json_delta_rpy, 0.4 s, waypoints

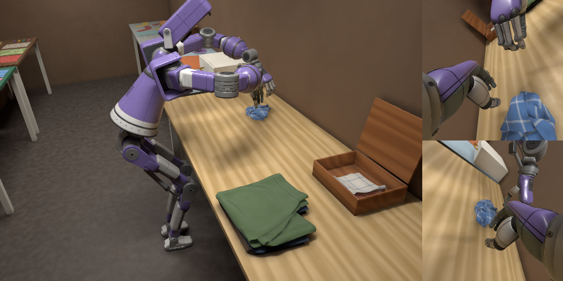R 480 -168 148, 14 0 -99, 44 90 6, 28, tips 15 25 124, 21 69 125, 4 68 125, -13 69 121. L 588 -46 143, 14 0 -99, -32 95 -5, 28, tips 15 -25 125, 21 -68 125, 4 -69 125, -13 -69 121. Base. Camera -173 -1604 820, 23 84 -49, 95 -30 -5

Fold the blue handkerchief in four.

{"right": {"position": {"x": -0.1, "y": 0.2, "z": 0.3}, "rotation": {"roll": -0.3, "pitch": -0.2, "yaw": 0.2}, "grip": 0.30, "thumb": {"thumb_x": 0.0, "thumb_y": 0.1, "thumb_z": 0.0}, "index": {"index_x": -0.1, "index_y": 0.6, "index_z": 0.0}, "middle": {"middle_x": 0.0, "middle_y": 0.3, "middle_z": 0.0}, "ring": {"ring_x": 0.0, "ring_y": -0.9, "ring_z": 0.5}}, "left": {"position": {"x": -0.5, "y": -0.6, "z": -0.6}, "rotation": {"roll": 0.2, "pitch": 0.1, "yaw": -0.3}, "thumb": {"thumb_x": 0.0, "thumb_y": 1.3, "thumb_z": -0.5}, "index": {"index_x": 0.0, "index_y": -0.3, "index_z": 0.0}, "middle": {"middle_x": 0.1, "middle_y": -0.3, "middle_z": 0.2}}, "base": {"forward": -1.7, "left": 41.2, "turn_left": -0.1}}
